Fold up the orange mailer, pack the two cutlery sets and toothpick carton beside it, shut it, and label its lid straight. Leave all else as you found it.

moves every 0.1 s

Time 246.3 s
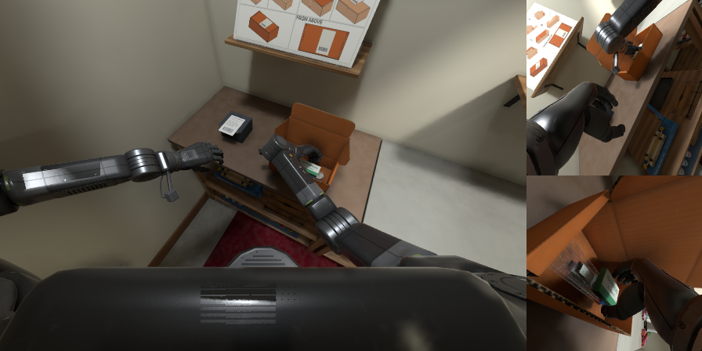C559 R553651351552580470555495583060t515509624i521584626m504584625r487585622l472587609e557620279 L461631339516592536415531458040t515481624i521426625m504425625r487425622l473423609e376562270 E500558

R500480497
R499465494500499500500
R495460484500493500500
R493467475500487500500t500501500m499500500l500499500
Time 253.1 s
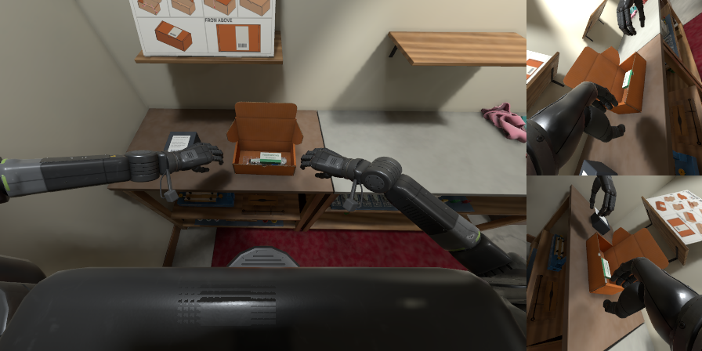C559 R548631333487592537417469546040t515519624i521575625m504574625r487575622l473577609e626599247 L461631339516592536415531458040t515481624i521426625m504425625r487425622l473423609e377555275 E500558

Le502492505
hold
hold
hold
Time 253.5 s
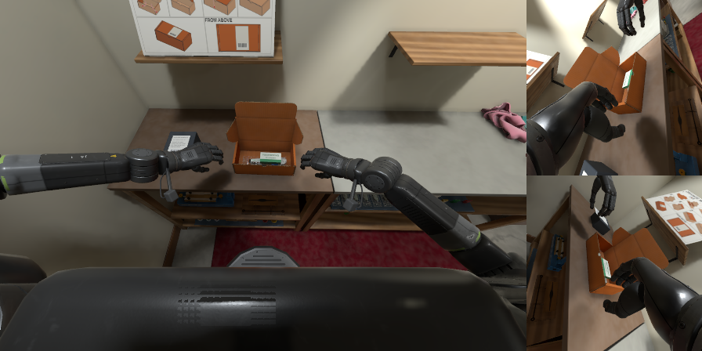C559 R548631333487592537417469546040t515519624i521575625m504574625r487575622l473577609e626599247 L461631339516592536415531458040t515481624i521426625m504425625r487425622l473423609e377553276 E500558

R497493510503494498500t500501500r500499500 L506493509503507502500m500501500
R493486521505488496500t500505500i500498500m500498500l500499500 L511486518505513504500t500499500m499500500r500501500
R491482528506484494500t500501500m500499500 L514482524507516505500m500501500
R491483528506484494500t500504500i500498500m500498500r500499500l500499500 L514483524507516505500m500499500l499501500
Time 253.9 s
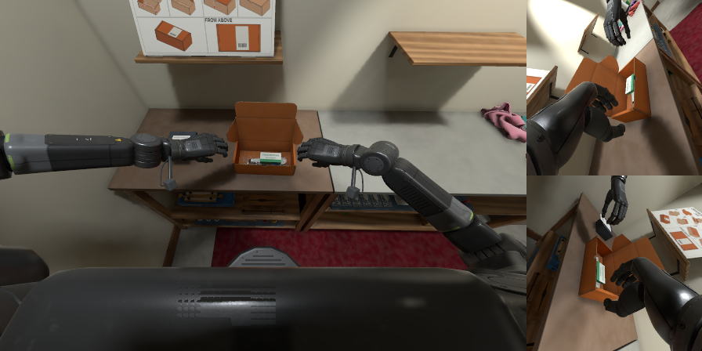C559 R545625341486590541409473530036t515522624i521573625m504573625r488574622l473576609e625598256 L465626346518590540407529476039t515480624i521426625m504426625r487426622l473423609e381547283 E500558

R491482527507484495500t500499500m500499500l500499500 L514483523507517506500i500501500m500501500
R490483525507484495500i500501500r500499500l500499500 L514482522507516506500i500499500m500499500l500501500
R491484525507485495500i500500501 L513483522507516505500t500495499i500502500m500501500
R493487526506486496500 L511486522506515504500t500499500i500501500m500501500
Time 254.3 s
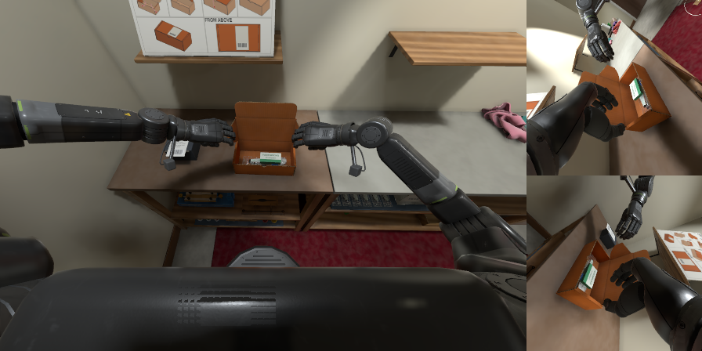C559 R541619352483587546403478506036t515521624i521573626m504572625r488573622l473575609e620596270 L471619356521587544403523501036t515478624i521427625m504426625r487426622l473424609e389540292 E500558

R495493528504490497500i500499500 L509493525505512503500t500496500i500502500e516502517
R497500529503495499500 L506500528504508501500t500502500i500500501m500501500
R499505530503497500500 L504505530504505500500t500502500i500499500
R500505528503498500500t500502500i500498500m500498500r500497500l500497500 L503505529504504499500t500499500i500502500m500502500r500503500l500503500
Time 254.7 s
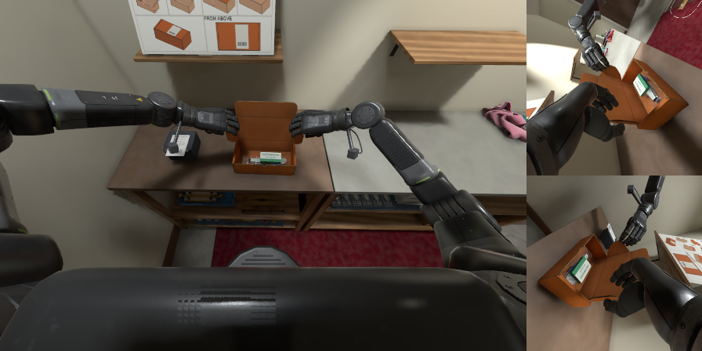C559 R540619365480585548402479497036t515521624i521572625m504572625r488573622l473575609e613596279 L474619368525585547403521513036t515479624i521427626m504427625r487426622l473425609e396542298 E500558

R498503516502500500500t500503500m500499500 L504504517502501500500t500496500i500503499m500501500
R496501505501503500500t501508499i500495499m500498499r500495500l500495500 L505501505501497500500t501492499i500505499m500501500r500505500l500505500
R495499498500505500500t500503500i500496500m500496500 L506499498501494500500t500497500i500503500m500504500
R494499497500505500500t500501500i500498500m500499500r500496500l500495500 L506499496500494500500t500498500i500501500m500501500r500505500l500504500
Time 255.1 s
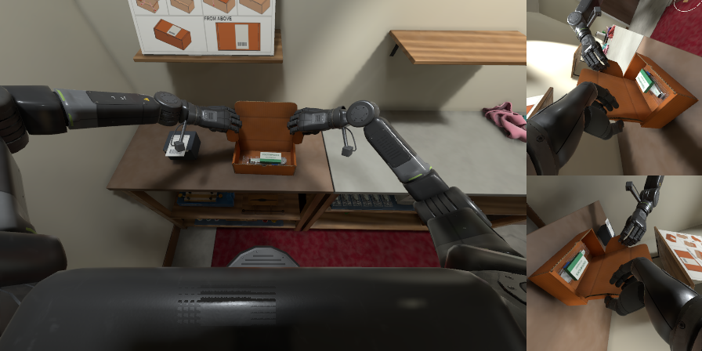C559 R539620368483585550402479501027t515526624i521567625m504569625r488568622l473570609e610597282 L476620371523584549403521510027t515473624i521432625m504430625r487432622l473430609e398544301 E500558

R494500498500505500500t500506499i500496499m500498500r500497500l500497500 L506500497500494500500t499501500m500501500r500502500l500502500
R494501499501505500500t500509498i500495499m500497499r500496500l500496500 L506500498500495500500t500497500i500504500m500505500r500505500l500505500
R495501499501505500500t501513497i500493499m500496499 L506500498500495500500i500503500m500505500
R494500498500505500500t500507498i500497499m500498499 L507499498500495500500t500502500i500504500m500505500r500506500l500505500
